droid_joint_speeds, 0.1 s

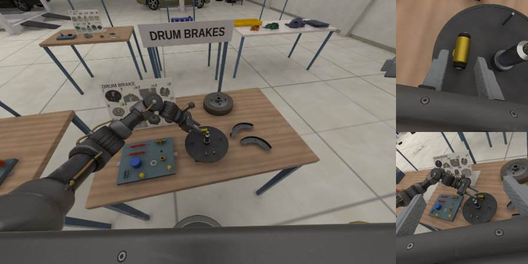R joints 6 81 69 142 -66 31 -38, 344 -342 539, 70 65 -29, 61 -76 -23, 110. L joints 57 14 -53 71 -66 -12 -135, 608 -18 85, 13 -68 -72, -98 -18 -1, 38. Torso joints 822. Base. Head -1 51. Camera 126 -3 644, 63 -1 -78, -2 -100 0

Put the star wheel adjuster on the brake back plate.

[0.00, -0.03, 0.01, -0.02, -0.03, 0.02, -0.04, 0.00, -0.12, 0.48, 0.12, 0.43, -0.15, 0.18, 0.05, 0.66, 0.001, 0.000, 0.000, 0.00, 0.00, 0.00]
